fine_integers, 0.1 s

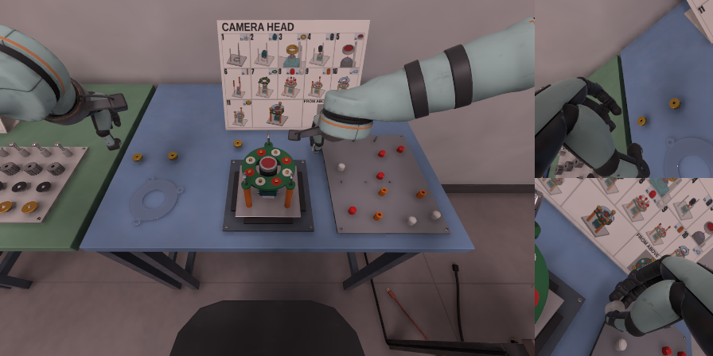R 505 -118 112, 0 0 -100, 100 -9 0, 11, tips 12 29 104, 21 50 105, 6 53 105. L 447 285 203, 0 -1 -100, -94 -34 0, 25, tips 13 -13 91, 13 -66 91, 5 -36 63. Base. Head 0 48. Camera 132 1 508, 58 0 -82, 0 -100 0
50499,-11811,11151,23114,21212,2,1055,1241,2852,10444,2064,5039,10543,562,5296,10495,44657,28466,20315,25725,-17958,46,2509,1286,-1326,9098,1320,-6562,9121,526,-3627,6257,0,0,0,-13,8386

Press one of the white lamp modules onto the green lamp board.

48509,-9126,12712,21424,23009,82,0,1362,3943,10050,1938,4465,10349,507,4887,10320,44650,28475,20319,25722,-17971,77,2530,1290,-1284,9094,1300,-6580,9111,527,-3628,6268,3,1,1,-19,8373
